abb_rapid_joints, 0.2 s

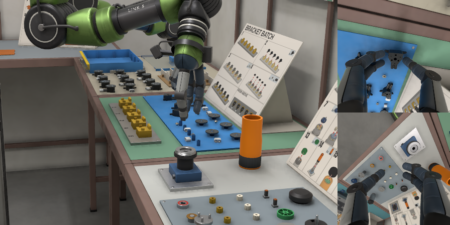R joints 29 -7 115 -42 -107 -99, 333 -441 993, 0 0 -100, 55 84 0, 38, tips 0 -28 145, 12 27 147, -12 27 147. L joints 17 9 70 11 -40 162, 562 350 829, 0 1 -100, 100 9 0, 38, tips 0 28 145, 12 -27 146, -12 -27 146. Torso joints 778. Base. Camera 13 -1514 1311, 24 93 -28, 97 -25 2
T_ROB_R: MoveAbsJ [29.0,-6.5,115.3,-42.0,-106.9,-99.1], vmax, fine, tool0;
T_ROB_R: g_MoveTo 38.0;
T_ROB_R: Set_thumb [0.0,-28.2,145.5];
T_ROB_R: Set_index [11.5,26.9,146.6];
T_ROB_R: Set_middle [-11.5,26.9,146.6];
T_ROB_L: MoveAbsJ [16.5,9.4,69.6,11.1,-39.9,162.4], vmax, fine, tool0;
T_ROB_L: g_MoveTo 38.1;
T_ROB_L: Set_thumb [0.0,28.3,145.2];
T_ROB_L: Set_index [11.5,-26.9,146.1];
T_ROB_L: Set_middle [-11.5,-26.9,146.1];
Set_torso [777.5];
Set_base [0.0,0.0,0.0];

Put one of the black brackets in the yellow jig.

T_ROB_R: g_MoveTo 38.4;
T_ROB_R: Set_thumb [0.0,-28.4,145.5];
T_ROB_R: Set_index [11.5,27.3,146.7];
T_ROB_R: Set_middle [-11.5,27.3,146.7];
T_ROB_L: g_MoveTo 21.0;
T_ROB_L: Set_thumb [0.0,20.8,145.2];
T_ROB_L: Set_index [11.5,-20.0,146.1];
T_ROB_L: Set_middle [-11.5,-20.0,146.1];
Set_base [0.1,0.1,0.0];
